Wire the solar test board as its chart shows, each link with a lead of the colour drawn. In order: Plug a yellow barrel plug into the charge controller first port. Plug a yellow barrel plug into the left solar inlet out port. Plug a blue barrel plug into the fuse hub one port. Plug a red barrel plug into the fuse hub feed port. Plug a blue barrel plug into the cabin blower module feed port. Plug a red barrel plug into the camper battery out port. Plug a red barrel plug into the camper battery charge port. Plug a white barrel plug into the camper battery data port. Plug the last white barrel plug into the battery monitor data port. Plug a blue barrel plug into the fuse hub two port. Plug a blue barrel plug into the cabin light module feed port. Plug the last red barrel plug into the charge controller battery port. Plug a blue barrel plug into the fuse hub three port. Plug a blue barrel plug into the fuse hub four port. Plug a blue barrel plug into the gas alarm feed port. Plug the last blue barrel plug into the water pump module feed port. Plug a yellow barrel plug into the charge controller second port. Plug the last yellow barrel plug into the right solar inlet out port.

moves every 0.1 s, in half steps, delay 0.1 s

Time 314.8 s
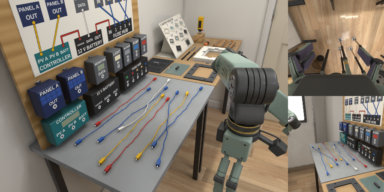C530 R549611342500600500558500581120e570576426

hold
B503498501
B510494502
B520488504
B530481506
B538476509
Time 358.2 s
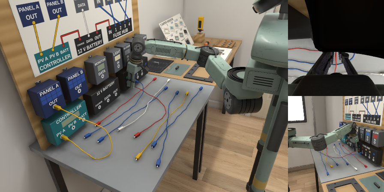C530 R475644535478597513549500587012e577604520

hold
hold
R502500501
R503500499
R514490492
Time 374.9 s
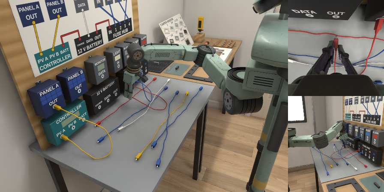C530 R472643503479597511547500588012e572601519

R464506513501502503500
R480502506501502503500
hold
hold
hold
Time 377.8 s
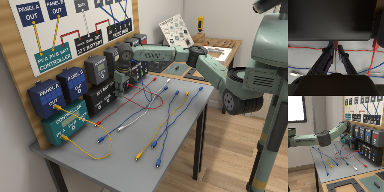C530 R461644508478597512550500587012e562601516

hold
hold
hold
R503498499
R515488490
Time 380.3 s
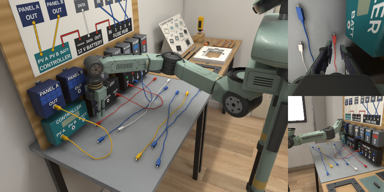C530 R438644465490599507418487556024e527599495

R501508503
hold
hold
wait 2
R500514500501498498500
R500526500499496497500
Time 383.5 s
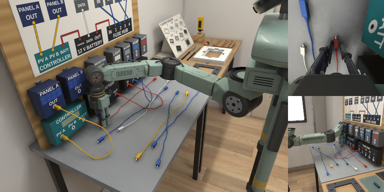C530 R443655462499600499416500554024e527606496

R501486503477500514500
R501486503482500510500
R501490503487500506500
R502496501493500503500
hold
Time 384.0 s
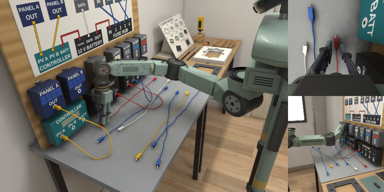C530 R443652463489598483416500554024e533611502

hold
hold
R498508499500498500500
R497514498499496502500
R497516498499496502500e503502502
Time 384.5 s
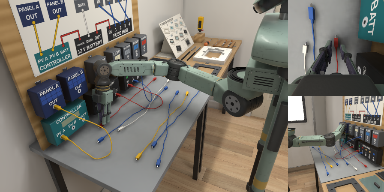C530 R443653463489598482415500553024e534612503

R498514499500496500500e500498500
R500508500e498502499
hold
hold
R500502500500500500476
hold
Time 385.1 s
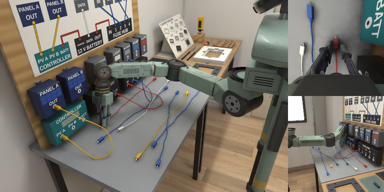C530 R443655463489598481414500551024e534612503

hold
hold
hold
hold
hold
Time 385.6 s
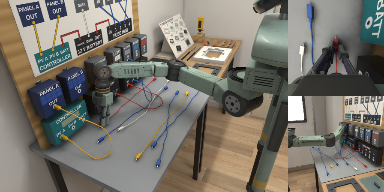C530 R443655463489598481414500551012e534612503

hold
R502478501500504500500
R504456500500510500500
R512448503500528500500
R520454505499544502500
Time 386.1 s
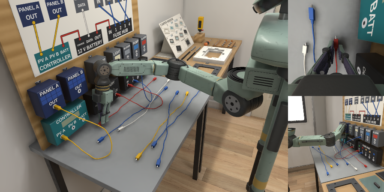C530 R443651463488598482416500554012e534610503

R525470508499554502500e532478521
R528486512500558500500e536480522
R529494513498558499500e537484520
R531494511497558501500
R529492510499558502500
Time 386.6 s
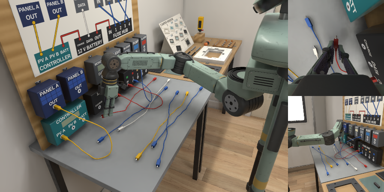C530 R450644465480597489451499587012e543605508

R529492510500558500500
R529494513498558499500e524478510
R527494514499558502500
R516496516499560502500
R499502518500556500500
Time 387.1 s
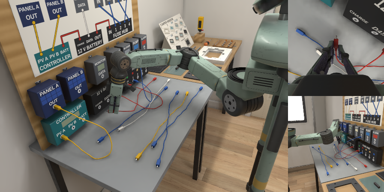C530 R458642469475597501505500600012e550600511

R469506524500552500500
R447510526500542500500e458490477
R446512524502530501500e464490478
R462508517502518501500
R481504508
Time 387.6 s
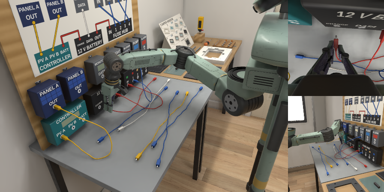C530 R450644475479597511546500589012e543598507

hold
R498500499
hold
hold
R493500503500502500500
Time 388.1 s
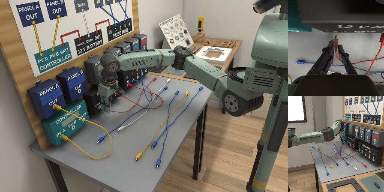C530 R447644476479597512549500587012e542598506

R489500507
R486500508
R487500506
R486500508
R485500510
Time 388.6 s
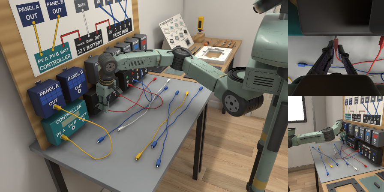C530 R445644477479597512550500587012e540598505

R483502509
R482502510
hold
hold
R496502502501500505500
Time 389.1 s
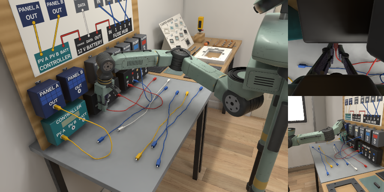C530 R443644478480597512550499587012e538599504

R503502499
R503500499
hold
hold
R501500498500500500512
hold
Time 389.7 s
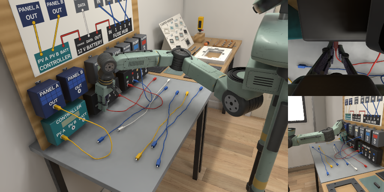C530 R443644478478597512550500587012e539599505

hold
hold
hold
hold
R508494495500498500500
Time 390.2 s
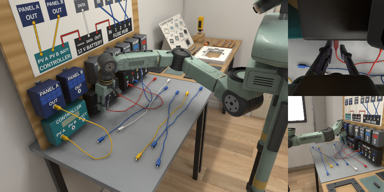C530 R444644478478597512549500587024e539599505

R522482487500496500500
R539472477500490500500e522482511
R551466470501484498500e533478515
R551472465499472497500e533486515
R543486463499454497500
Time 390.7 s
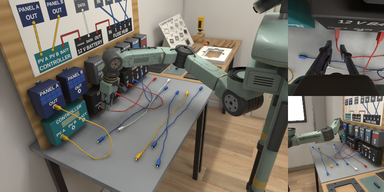C530 R451639473477597511543500590024e544596507

R533498464499444497500
R528504465499438497500
R527506467499440497500e513518510
R528508465499438497500e509518508
R528506465499438497500e506518506
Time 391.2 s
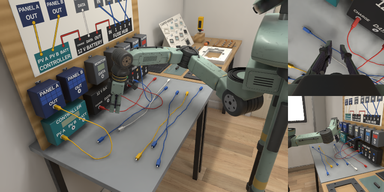C530 R460638464476597499494500600024e550599511

R528506465499438497500
R526512469499444497500
R520522475501450498500
R513534482501460498500
R505538491501474498500
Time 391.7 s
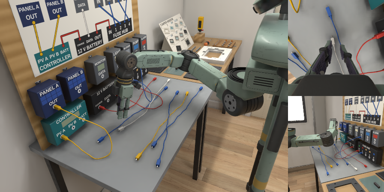C530 R467640456481597488447500585024e550606512

R501530498500488500500
hold
hold
hold
R500500500
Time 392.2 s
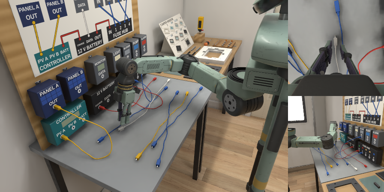C530 R468647454483598486434500575024e550610512

R500502500
R500514500500498500500e503502502
R501526498e505508503
R501532498500498500500e505514503
R501532498
R500524500
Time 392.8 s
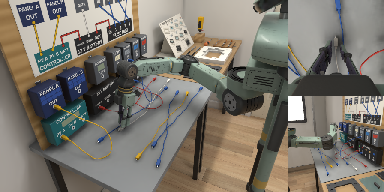C530 R468651454484598486433500574024e551612513

R500518500
R500510500
hold
R500502500500498500476
hold
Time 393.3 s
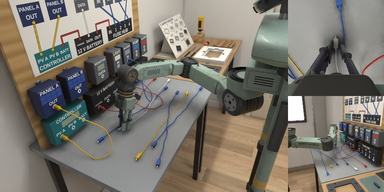C530 R468655454484598485433500574024e551614513

hold
hold
hold
hold
hold
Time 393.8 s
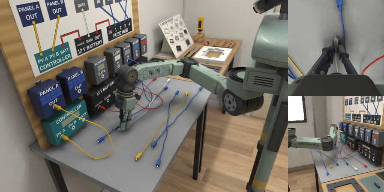C530 R468655454484598485432500573012e551614513

hold
R500482500500502500500
R501462503500508500500
R503450514500522500500
R506450529500536500500e517462506
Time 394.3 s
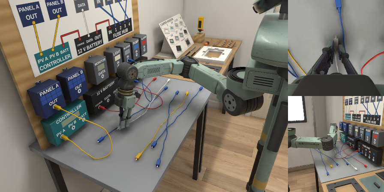C530 R468652454483598486434500575012e551612513

R507466542498546499500e531468511
R509484547497550501500
R508492552499554502500
R508492552502556501500
R511494548502554501500
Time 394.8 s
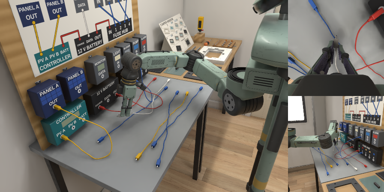C530 R470644465478597493471501596012e558606515

R508494549502554501500e528480508
R506494552499554502500e523480505
R500494551499552502500e515484502
R480500556502552501500e497488498
R459504552502546501500e477486491
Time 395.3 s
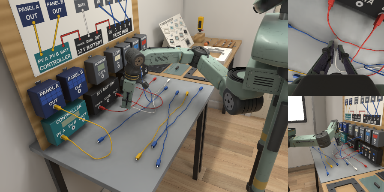C530 R472642479476597505522501598012e565602517

R442508547502534501500
R436510536502520501500
R448508525502512501500
R465506516501508503500
R483502509
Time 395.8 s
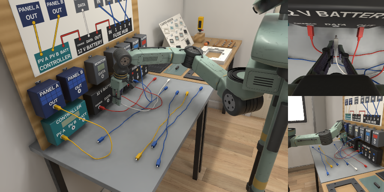C530 R458644490479597512549500587012e555601513

hold
hold
hold
R495500501
R487502502
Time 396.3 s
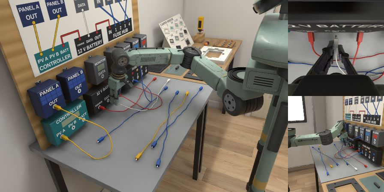C530 R456644491478597512550500587012e554601513

R486502503
R487500506
R486500508
R484500507e493494496
R483502509
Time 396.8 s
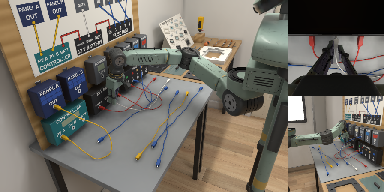C530 R453644492479597512550500587012e551601512

R483502509
hold
hold
R497502501
R503500499
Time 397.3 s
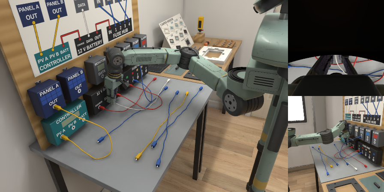C530 R452644493480597512550500587012e550601511

R504500498
hold
hold
R500500500
hold
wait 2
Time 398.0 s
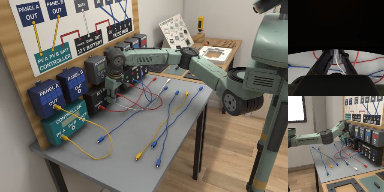C530 R452644493478597512550500587012e551601512

R500500500500500500512
hold
hold
hold
hold
hold
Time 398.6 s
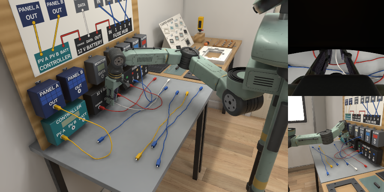C530 R452644493478597512550500587024e551601512

R508494495
R522484487
R538474479500502500500
R554468472500504500500
R573468472500510500500e547478514
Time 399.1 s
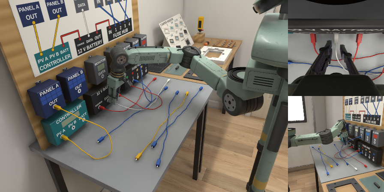C530 R457641490478597512550500587024e554600513

R601480472499522497500e566478519
R623490474499532497500e579482520
R633496477499536497500e589486519
R637498482497538498500e594490515
R637500494497540498500e605482507
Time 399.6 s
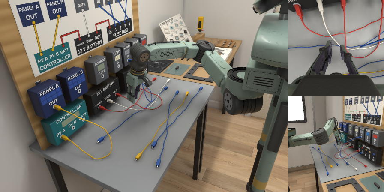C530 R484636483481597517567500574024e572595517

R632504521498544496500e624462495
R615504560498544496500e628474489
R596502593498542496500e620500486
R582502612498542496500e607516485
R573504619499540497500e590520482
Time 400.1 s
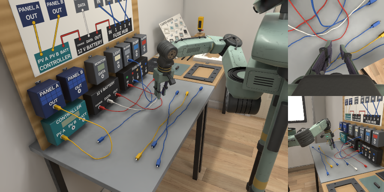C530 R514637490488597521588501547024e605591516

R571504622498538499500e579516478
R570502624498540499500e570510477
R568502620499538497500e559484472
R564504623501538498500e543470472
R551502629503542499500e517482487
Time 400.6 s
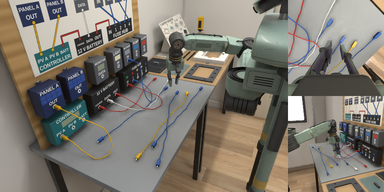C530 R536638525498598522600500508024e626593510

R522500630501542498500e479494508
R480502630500544500500e434496528
R448506618502540501500e403498537
R438516596503534499500e400504533
R447528569503526499500e417512525
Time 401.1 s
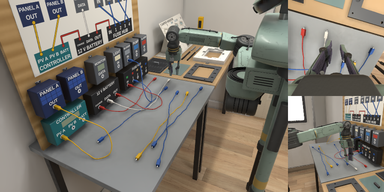C530 R537638559506598519595500470024e616591513

R469534535503514499500
R491530511
R499518502
R500506500502500501500
hold
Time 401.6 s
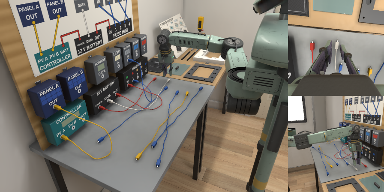C530 R530645568510598519591499459024e606594517

hold
R495512490502510501500
R492526479502516501500
R492534481500512500500
R498534492500506500500
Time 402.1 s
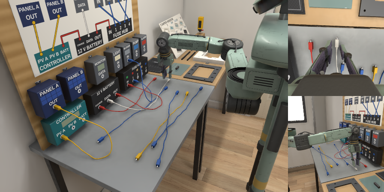C530 R529649565510598519588500452024e606596517

R499532497
R500526500e502508501
R500514500
hold
R500502500
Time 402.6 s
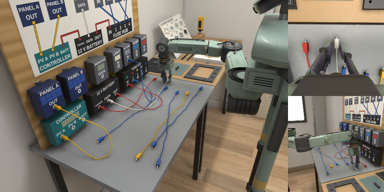C530 R529655565511598519587500451024e606599518

R500502500500500500476
hold
hold
hold
hold
hold
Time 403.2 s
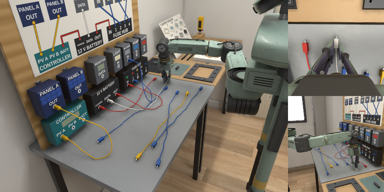C530 R529655564511598519587500451013e606599518

hold
hold
R503480495
R509462485500494500500
R527464451500482500500
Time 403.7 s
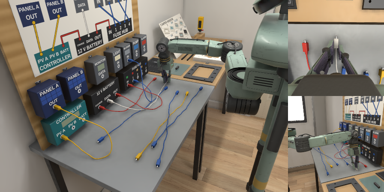C530 R529654564511598519587500451012e606598518

R547480414500472500500e578482475
R554492390498466499500e592486467
R546496381498462499500e581494467
R519500376498460499500e551500477
R490502373498458499500e521496489
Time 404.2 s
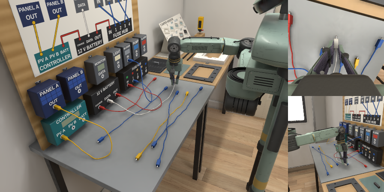C530 R540648541505597523597501475012e626594511

R467502373499456497500
R450502377498456499500
R444502380498458499500e444496523
R443502382498458499500e430488523
R444500380498458499500e420488524
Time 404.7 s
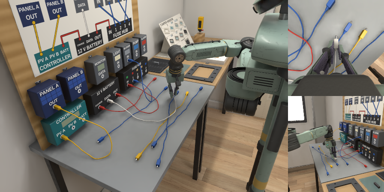C530 R531649508497597524599500515012e621593512

R442500379499456502500e408492521
R442500379499456502500e396490517
R439496384499458502500e387482509
R425474403499458502500
R412450433497458501500
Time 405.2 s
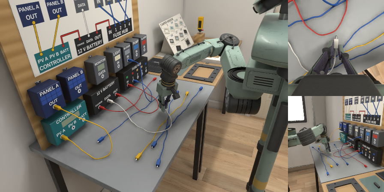C530 R515648476488597522585499552012e595589517

R406426474497466501500
R408414510500474500500
R410408530501478503500e454474484
R412408533501480503500e456470480
R411410535502480501500e450472479
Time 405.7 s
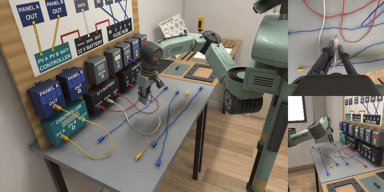C530 R492629471482597516567500575012e574583514

R411418535502480501500e444476476
R413436539501484503500e446484477
R416454543502488504500e446492477
R421474546503490502500e450498479
R428492543503492502500e453502481
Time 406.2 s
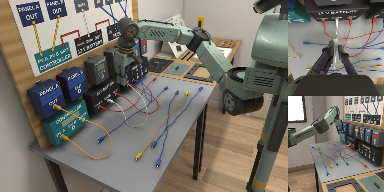C530 R468609481480597512553500585012e559578508

R442500535
R462502524501498503500
R483502513
hold
R499500502
